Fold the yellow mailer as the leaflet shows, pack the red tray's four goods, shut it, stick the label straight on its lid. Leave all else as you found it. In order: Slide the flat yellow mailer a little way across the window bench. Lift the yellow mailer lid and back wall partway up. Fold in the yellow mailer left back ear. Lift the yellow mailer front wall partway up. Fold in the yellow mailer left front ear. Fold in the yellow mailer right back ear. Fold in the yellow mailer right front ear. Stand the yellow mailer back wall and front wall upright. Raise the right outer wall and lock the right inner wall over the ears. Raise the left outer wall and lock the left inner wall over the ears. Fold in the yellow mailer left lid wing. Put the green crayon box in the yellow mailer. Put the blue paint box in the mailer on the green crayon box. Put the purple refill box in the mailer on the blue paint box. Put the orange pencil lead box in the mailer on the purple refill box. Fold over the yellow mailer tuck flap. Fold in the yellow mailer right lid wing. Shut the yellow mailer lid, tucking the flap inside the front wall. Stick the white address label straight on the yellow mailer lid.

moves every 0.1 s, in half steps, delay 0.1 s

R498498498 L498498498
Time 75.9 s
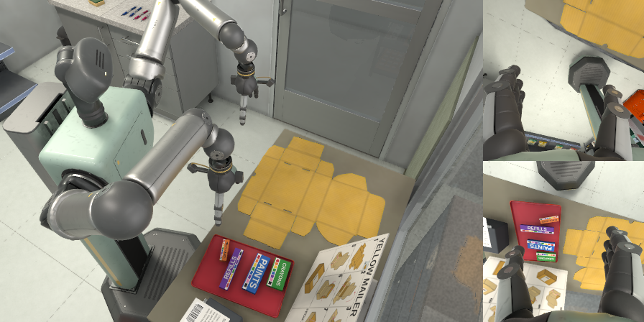C550 R477717394500600499520501598126t500425645i523574647m500574647r477574647e441630330 L494722499499600500480500402126t500576645i523426647m500426647r477426647e436632543

R498494498 L498494498
R498484498e502486500 L498484498e504484497
R498470498e502470500 L498468498e504468499
R496458499e502460500 L496456499e504458497
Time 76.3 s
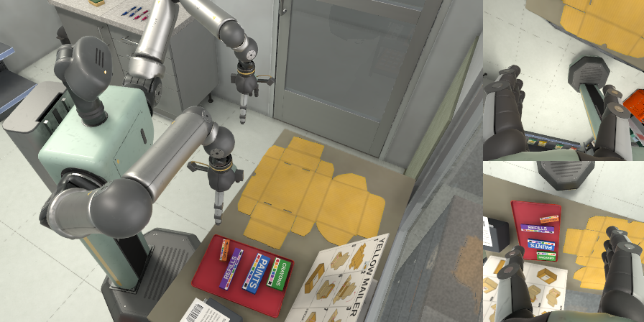C550 R477715394500600499520501598126t500425645i523574647m500574647r477574647e440628330 L494720499499600500481500402126t500576645i523426647m500426647r477426647e436631543

R495448497e498456500 L496448499e499454496
R497450496e498458500 L498450498e501456496
R498458498e500460502 L498456498e504458497
R498462498e502462502 L498460498e504460497
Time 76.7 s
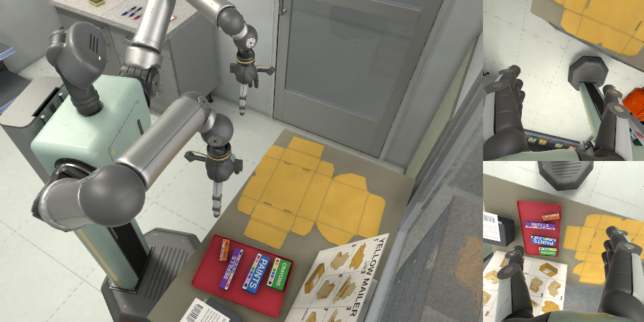C550 R477704393500600499520501598126t500425645i523574647m500574647r477574647e440619330 L494709499499600500481500402126t500576645i523426647m500426647r477426647e435621543

R498460498e502462502 L498460498e504460497
R498462498e502462502 L496460499e504462499
R498460498e502460502 L496458499e504460499
R496458499e502460500 L498456498e504458497
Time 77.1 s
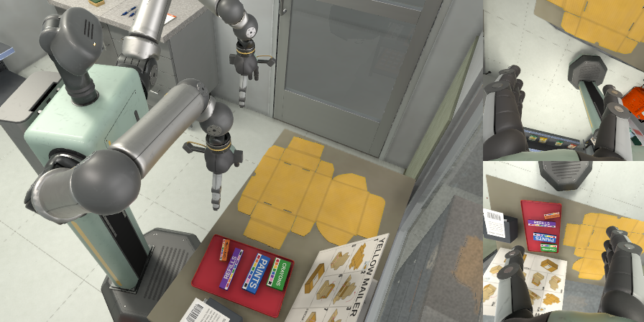C550 R477696394500600499520501598126t500425645i523574647m500574647r477574647e440610330 L494701499499600500481500402126t500576645i523426647m500426647r477426647e435613543

R496456499e502460500 L498456498e504458497
R498460498e502462500 L497460496e504458497
R498472498e506466501 L497472496e508464500
R498486498e506480501 L498484498e508478500
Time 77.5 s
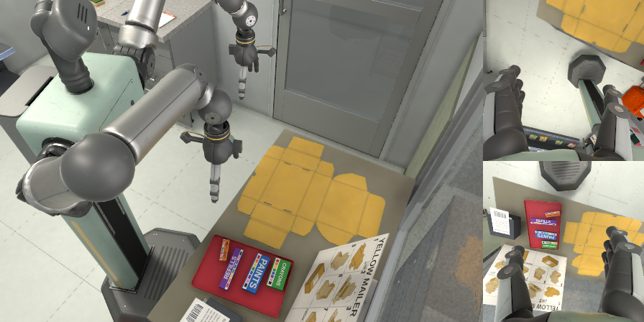C550 R477687394500600499520501598126t500425645i523574647m500574647r477574647e440601330 L494692499499600500480500402126t500576645i523426647m500426647r477426647e435604543

hold
hold
hold
L496496499
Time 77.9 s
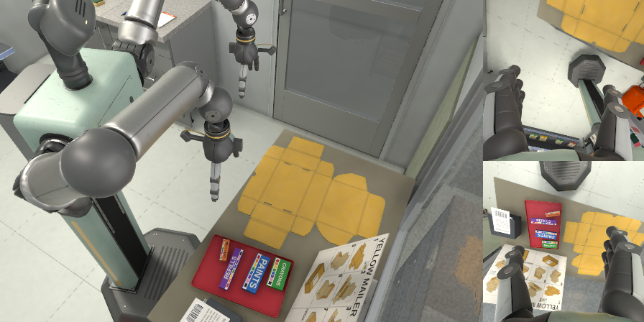C550 R477687394499600499520501598126t500425645i523574647m500574647r477574647e441599330 L494691499499600500480500402126t500576645i523426647m500426647r477426647e436601543

hold
B500503499
B499508496
B498516493
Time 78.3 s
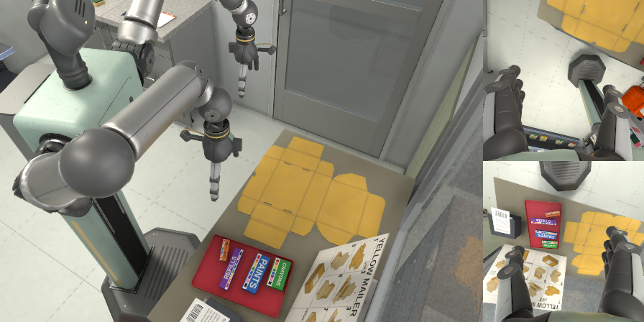C550 R477686394500600499520501598126t500425645i523574647m500574647r477574647e441598331 L494691499499600500480500402126t500576645i523426647m500426647r477426647e436601543

B498524490
B497532487
B496539484
B496545481
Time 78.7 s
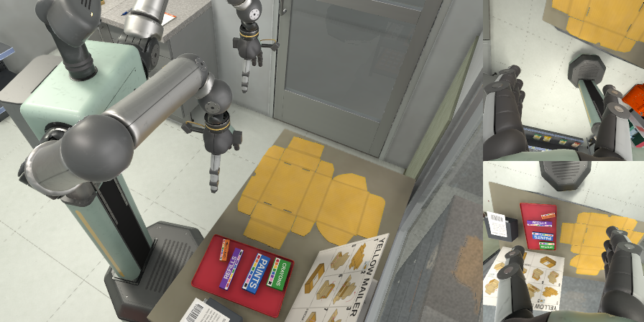C550 R477686402500600499523501597126t500425645i523574647m500574647r477574647e439598338 L498691506499600501477500403126t500576645i523426647m500426647r477426647e441601551

B496549479
B496553477
B496558475
B496560474
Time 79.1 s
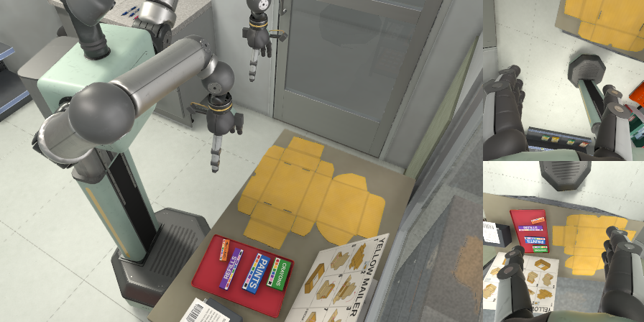C550 R478686418500600499530501595126t500425645i523574647m500574647r477574647e436598357 L506691521499600500470500404126t500576645i523426647m500426647r477426647e451601569

B495563473
B495564473
B495563473
B495564473
